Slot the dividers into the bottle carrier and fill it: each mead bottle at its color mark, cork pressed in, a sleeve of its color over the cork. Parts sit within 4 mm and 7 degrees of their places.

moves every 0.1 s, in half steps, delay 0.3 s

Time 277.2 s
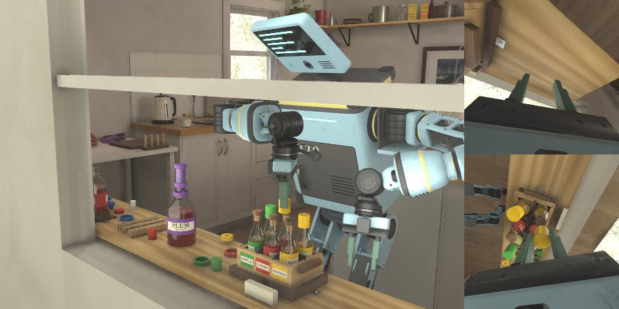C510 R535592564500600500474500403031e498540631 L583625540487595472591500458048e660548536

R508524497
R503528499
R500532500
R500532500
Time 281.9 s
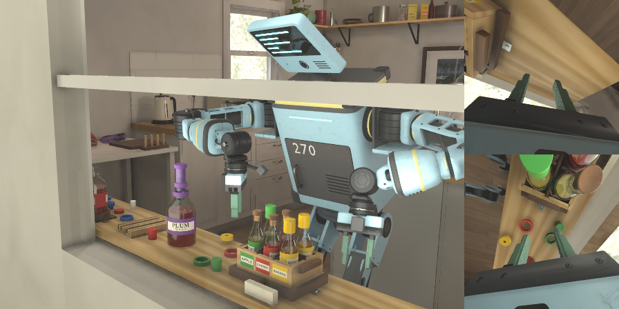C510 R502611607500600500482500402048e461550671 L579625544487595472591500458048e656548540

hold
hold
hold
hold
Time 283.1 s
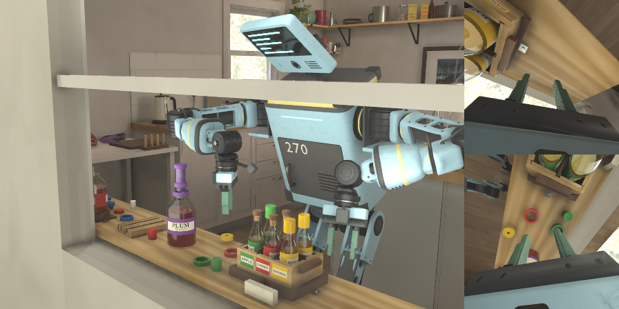C510 R496612617500600500483500401048e454550681 L570620549488595472592500461048e648547543

R466516598e489498605 L409448503498478499500e392472490
R463518599502498501500e497498611 L401464506498476499500e381476496
R458518595502498501500e505496614 L397480511497474501500
R455518594502496501500e514494617 L396492517497472501500
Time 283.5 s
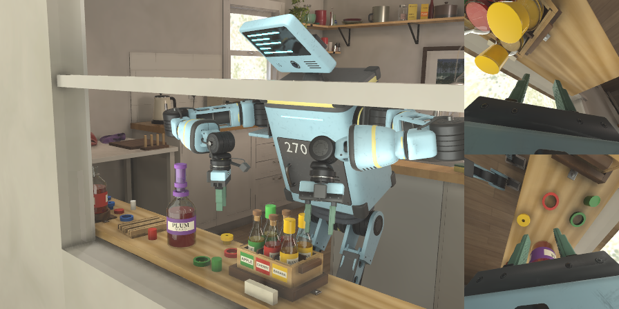C510 R490616641500600499485499401048e448551708 L552603549492594468597500475048e624540538

R449518592e522492618 L400508525497470501500
R444516588500498500500 L401516532496470500500
R439518585500498500500 L407530541496468500500
R436518582502496501500 L412532549495468502500
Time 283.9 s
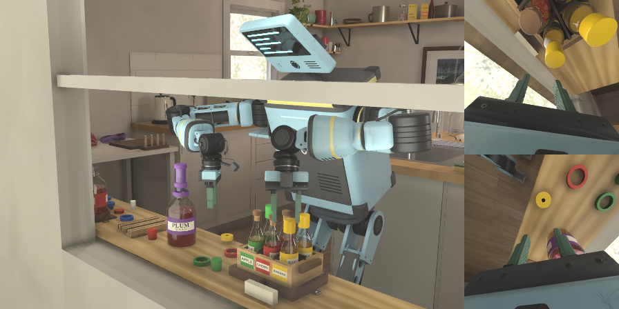C510 R483619659500600500487500401048e450550727 L533599551498594466600499493048e604539540

R431522578 L424540558496470500500
R430526574500498500500 L431544565496470500500
R435534562499498502500 L439546573497468501500
R445542553 L446548578497470501500
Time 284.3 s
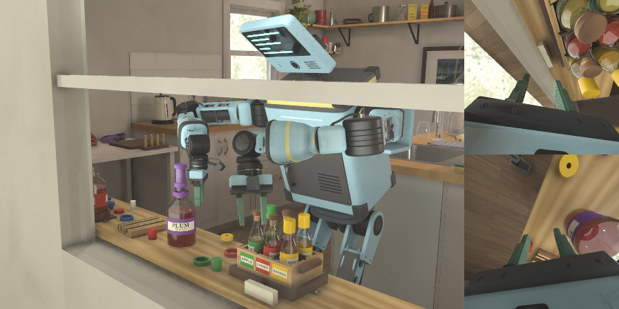C510 R468623679500600500490500401048e460547755 L511605561507593464598500519048e573545552

R459542538502498501500 L452554578498472499500
R474536522 L459562578498472499500
R487520510 L467568569498476499500
R497506503 L476568555497482501500
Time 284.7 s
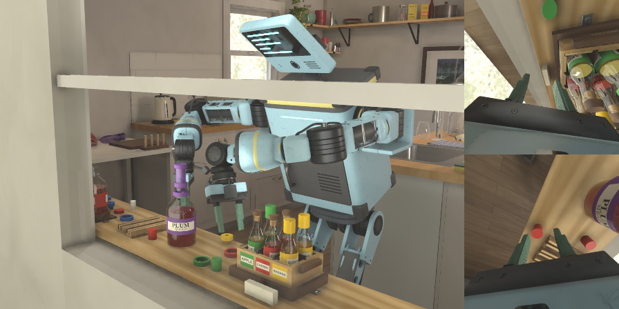C510 R457630691500600500490500400048e465547762 L499614575515592465592500539048e560550564

L485560537497488501500
L491546522
L494526509500498500500
hold
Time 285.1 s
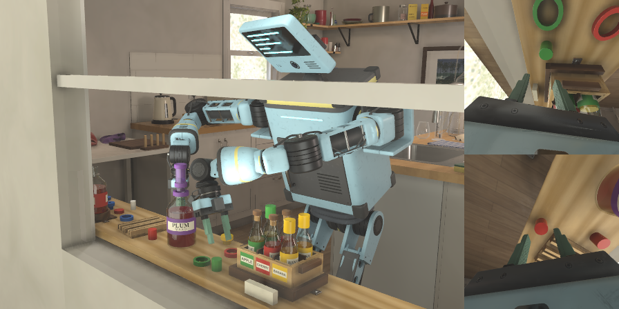C510 R453635694500600500491500400048e465547762 L492628590523591467583500555048e549560581

hold
hold
hold
R502522501 L499522497
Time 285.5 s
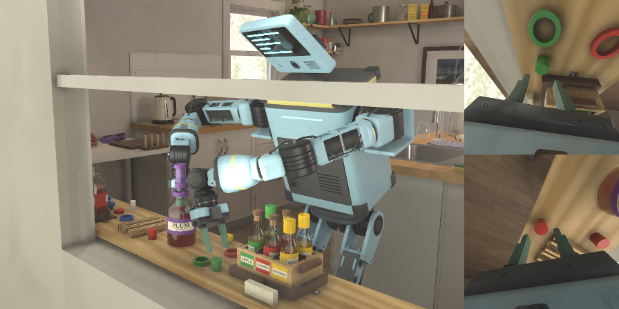C510 R453635694500600500491500400048e465547762 L490634593524591467582500558048e547564586

R504544500 L495544496
R504554501 L497556497
R502548501 L498548499
R502530501 L500530500
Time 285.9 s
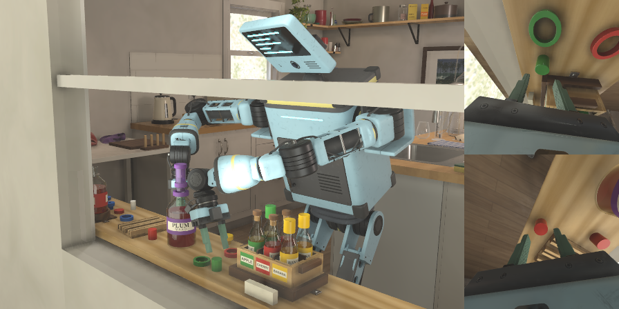C510 R453636694500600500491500400048e465547762 L490636592523591467582500557048e547564587

R500510500
L500500500
hold
hold
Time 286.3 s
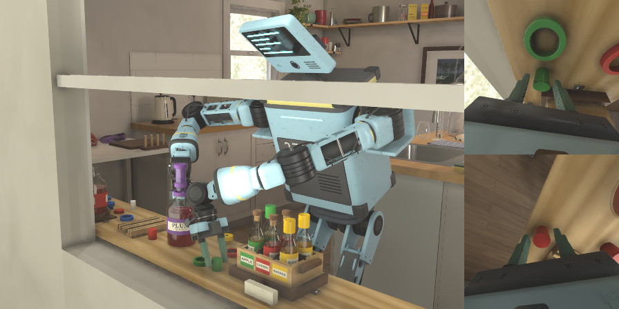C510 R454646694500600500491500400048e463550758 L490646592524591467582500558048e547570592

R501500498500500500481 L500500500500500500481
hold
R500500500
hold
R503496499 L500496500
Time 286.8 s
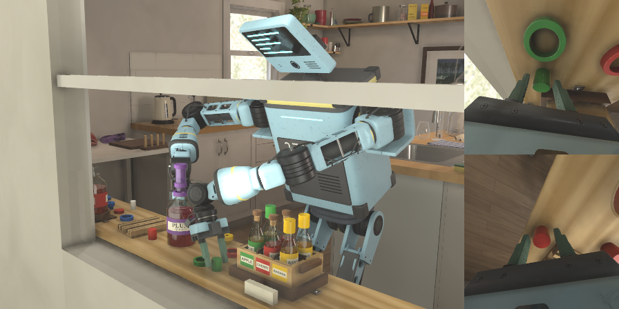C510 R454646694500600500491500400040e463550758 L490646592524591467582500557040e547570592

R513472488 L502470494
R527446474 L507440488
R548434461 L513416477
R563436449e485492479 L518408471
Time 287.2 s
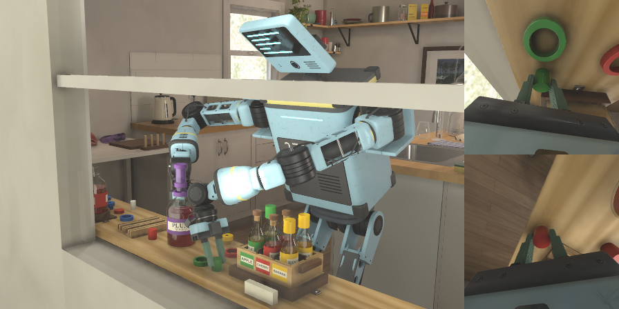C510 R454646694500600500491500400031e463550758 L490646592524591467582500557031e547570591

R571442440e473494459 L526410456
R573448434 L535420445
R576454431 L544436431
R575456429498500499500 L550446423
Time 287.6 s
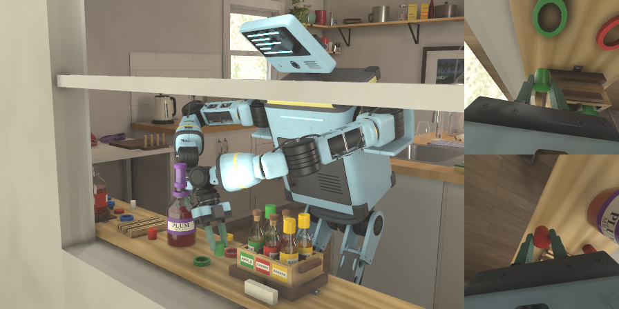C510 R463633686500600500491500400031e462549757 L492629588523591467582500557031e550560580

R575458429 L557462419
R573458428e468502391 L560470418
R570458424e472496379 L564478420
R569456422e481492372 L568484419
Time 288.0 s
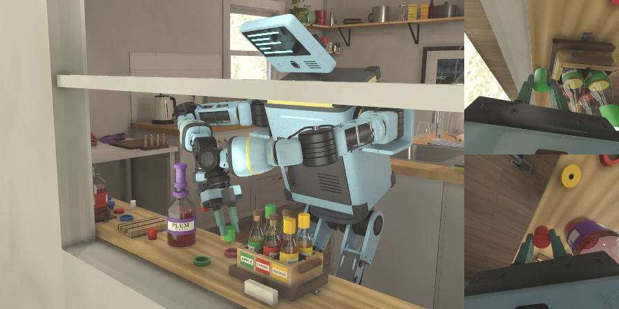C510 R479623672499600500491500400031e454550742 L501615574523591467582500557031e559551565

R569456422501500498500e489492373 L575488424
R566456419e500488373 L578488427
R564458418e512484376 L581488431
R561458416e520480383 L583488436
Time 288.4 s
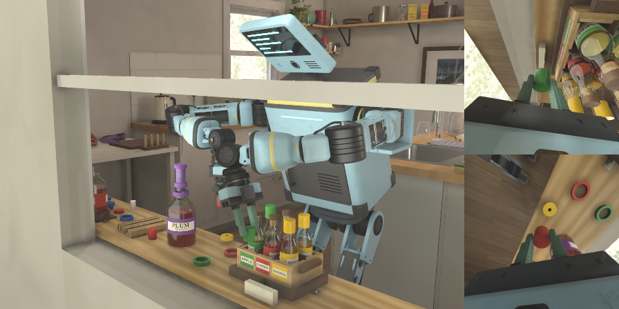C510 R495613654499600500491500400031e448549710 L517609555523591467582500557031e579546549

R559458416499500497500e527480392 L588490440
R557458415 L591492443
R553456415 L590488447
R551458413 L593488450
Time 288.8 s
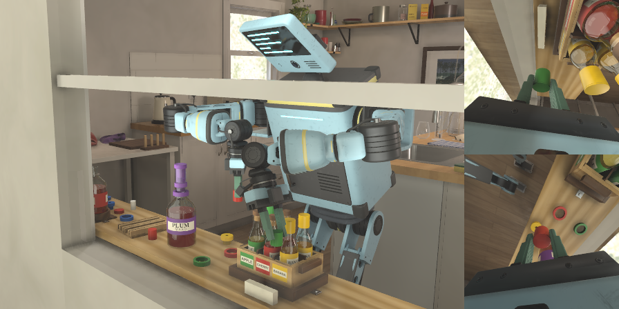C510 R507605639499600500491500400031e450546690 L532607542523591467582500557031e593544543

R550460410500498500500 L589488453
R549462408 L583490459
R547466407 L564492469
R545474408e564480430 L545494479
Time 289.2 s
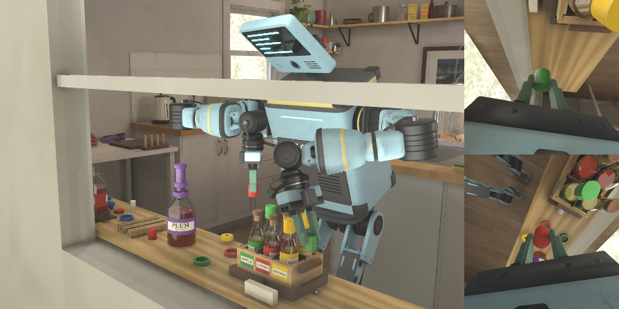C510 R520595618500600500491500400031e462541664 L554604529523591467582500557031e619542538

R541488411e565486438 L523496490
R538502418e565498444 L508500497
R529518438e550508461
R518528460
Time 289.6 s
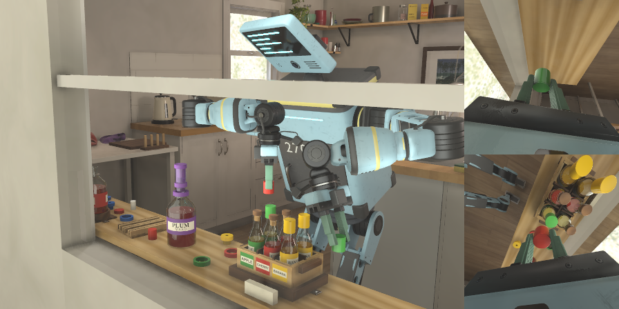C510 R529588600500600500492500400031e472537652 L566603523523591467582500557031e629542539

R508520480
hold
hold
hold
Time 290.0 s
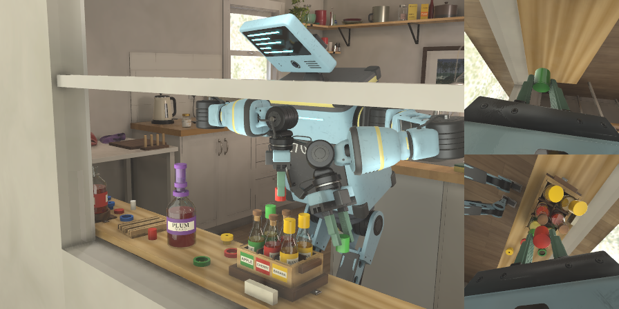C510 R535591585500600500492500400031e484539642 L567603523523591467582500557031e630542539

hold
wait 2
R506508500
R513518499
R518522498501500498500
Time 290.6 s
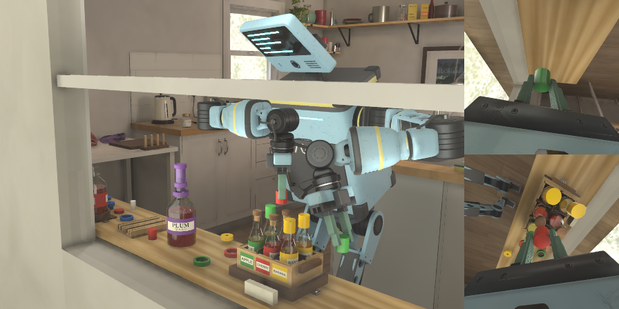C510 R535592585499600500492500400031e484539642 L567603523523591467582500557031e630541539

R517522500
R511526500
R504530500
R500532500
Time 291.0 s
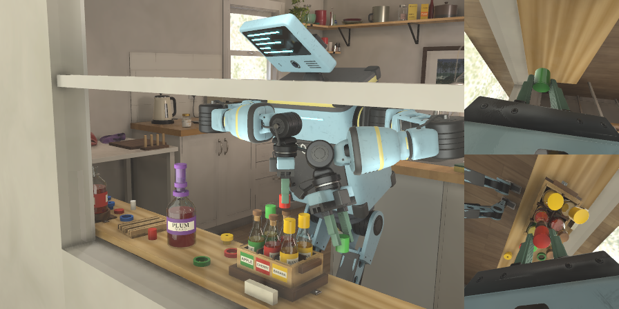C510 R538595585500600500492500400031e485541641 L567603523523591467582500557031e630542539

R500532500
R498530499
R500526500
R500514500
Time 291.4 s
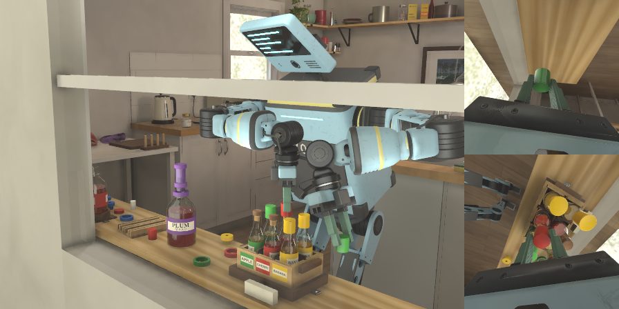C510 R539602585500600500492500400031e486544641 L567603523523591467582500557031e630541539

R500504500
hold
hold
hold
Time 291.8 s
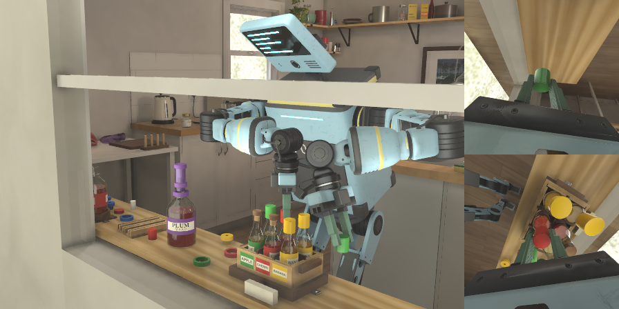C510 R539606585500600500492500400031e486547641 L567603523523591467582500557031e630541539

R500502500500500500517
hold
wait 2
L500498500
R500498500
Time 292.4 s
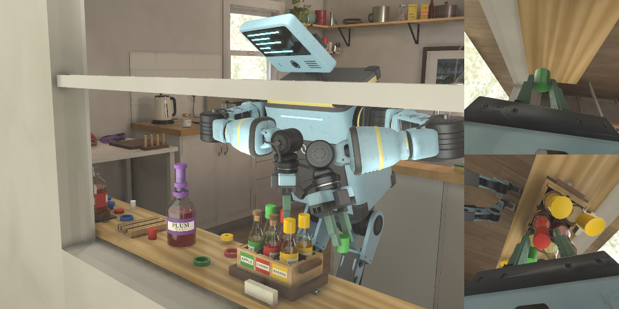C510 R539606585500600500492500400048e486547641 L567603523523591467582500557031e630542539

R497480501500502500500
R494450504e493466502
R481426516500506500500 L489494511500504500500
R463418535500512500500 L472484534500512500500
R443428553500518500500 L452472556500518500500
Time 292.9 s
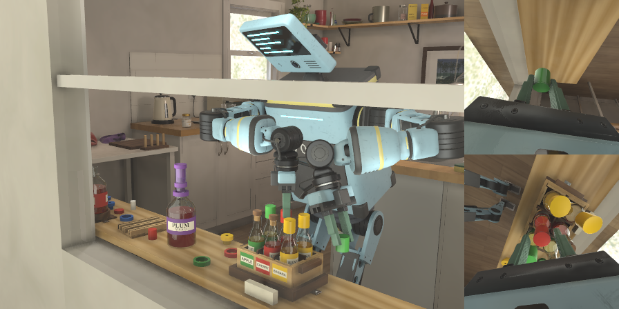C510 R538603585500600500491500400048e486547641 L567603523523591467582500557031e630541539

R428448564502522501500 L442466572500522500500e445480498
R418464571502524501500 L438464577500526500500
R417470575500524500500e430482580 L437464578500526500500
R417472575500526500500e433482588 L434466580500526500500
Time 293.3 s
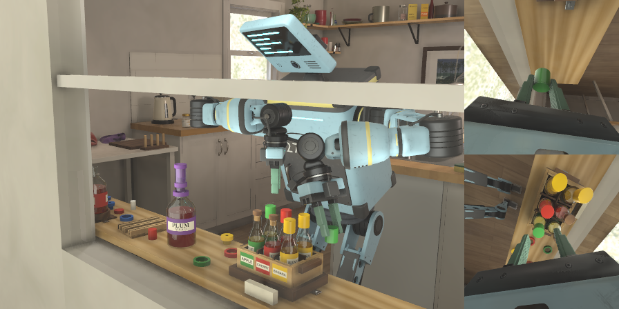C510 R529587594500600499481499402048e478538647 L560599531520591465587500549031e626541538

R418474573502526501500e441486591 L434468580500528500500e423468511
R417476575503526499500e448490595 L434474580500528500500e421458516
R415472574502526501500 L434478581500526500500e418466522
R416474572502526501500 L433484583503526499500e417482525
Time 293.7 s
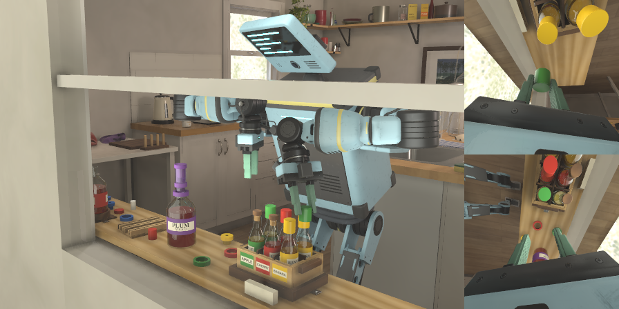C510 R510580612500600499461499408048e459533669 L544590550511591461596500528031e607534539

R414474572500524500500 L430488584502528501500e417486530
R414474572500524500500 L434496581500528500500e421496531
R415474570502526501500 L440504575500526500500e427502534
R413476569502526501500 L453516561500520500500
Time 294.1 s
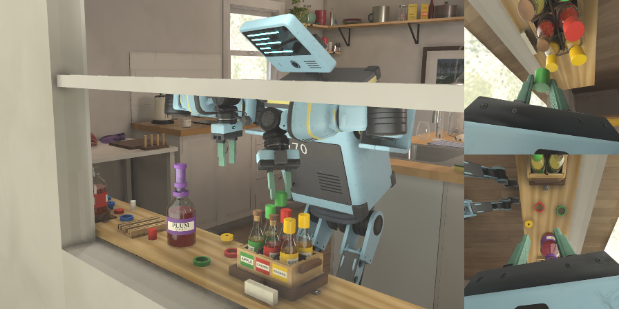C510 R494575626500600500446500416048e452531686 L532587566505591460599500511031e594529543

R411480568502526501500 L467526541500514500500
R408486565502526501500 L480524522502508501500
R405492562500526500500 L492514510
R404508559500524500500
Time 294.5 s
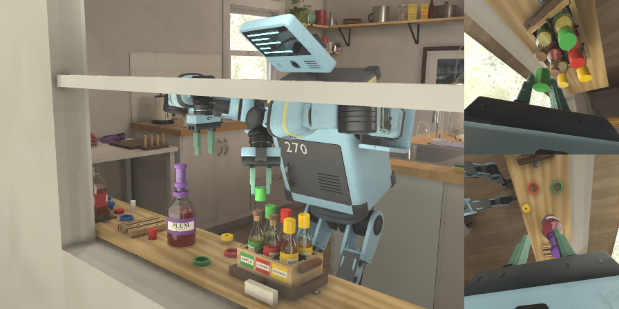C510 R476570641500600500431500428048e448531708 L520588581498591459600500494031e578529550

R406526553502524501500
R414552544502522501500
R430576531499516502500
R444594521499512502500e507522526
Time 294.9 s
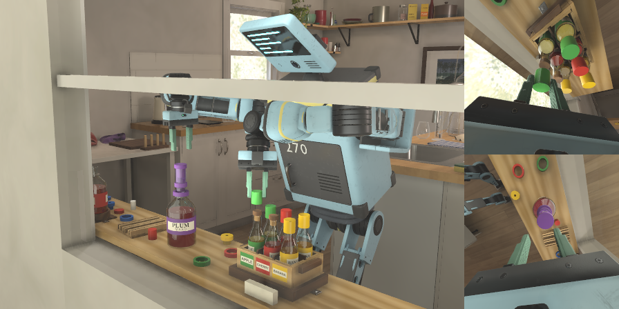C510 R453571655501600500417500444048e450535730 L519591583497592460600500491031e575531552

R454602514501510503500
R460606508499508502500
R464610505500508500500
R468610500500506500500
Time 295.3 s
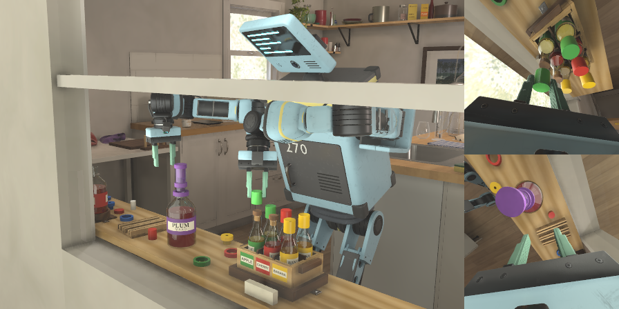C510 R441587660500600500412500452048e451539736 L519591583497592460600500491031e575531552

R474610496499504502500
R481608495
R484604496e497528480
R490590498500502500500
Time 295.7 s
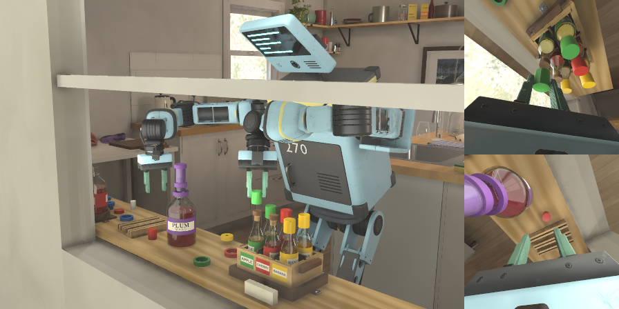C510 R434610661501600500410501456048e451546736 L519591583497592460600500492031e575531552

R494568498
R498544499
hold
hold
